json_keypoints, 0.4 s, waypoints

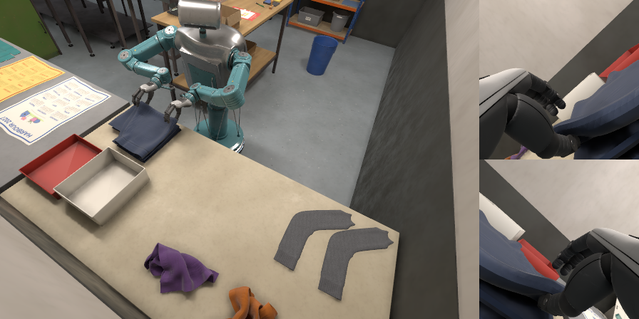R 555 -115 879, 71 1 -70, 70 0 71, 43, tips 15 18 124, 21 75 125, 4 76 125. L 557 92 879, 71 1 -70, -70 0 -71, 43, tips 15 -18 124, 21 -76 125, 4 -76 125. Base. Camera 1140 789 1684, -56 -27 -79, -52 85 7
{"right": {"points": [469.7, -116.1, 963.8, 533.1, -115.3, 857.2, 577.1, -115.3, 901.7], "thumb": [14.9, 17.9, 124.4], "index": [21.3, 75.2, 125.3], "middle": [3.8, 75.7, 125.0]}, "left": {"points": [471.4, 91.1, 963.2, 534.7, 91.7, 856.4, 579.2, 91.6, 901.6], "thumb": [14.9, -17.7, 123.9], "index": [21.2, -76.1, 125.3], "middle": [4.0, -76.1, 125.2]}, "base": [0.0, 0.0, 0.000]}

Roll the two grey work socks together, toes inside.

{"right": {"points": [455.3, -114.3, 989.0, 491.8, -113.6, 870.1, 546.8, -113.6, 904.8], "thumb": [14.9, 16.5, 124.4], "index": [21.3, 76.3, 125.3], "middle": [3.8, 77.0, 125.0]}, "left": {"points": [457.7, 91.4, 988.2, 494.5, 92.1, 869.5, 549.4, 92.5, 904.4], "thumb": [14.7, -16.8, 123.8], "index": [21.2, -77.1, 125.2], "middle": [4.1, -76.9, 125.2]}, "base": [0.0, 0.1, 0.000]}
